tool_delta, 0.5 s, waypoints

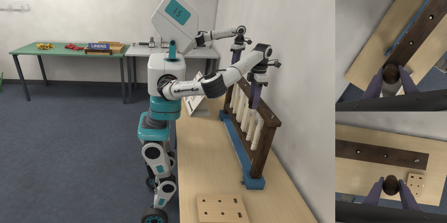R 433 485 960, 5 100 0, -1 0 -100, 44. L 517 497 1601, 0 100 0, -72 0 -70, 44. Base. Camera 958, 1 49 87, 100 -3 0

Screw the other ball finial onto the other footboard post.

R567565483500495501490 L500500500500500500490 B500500500
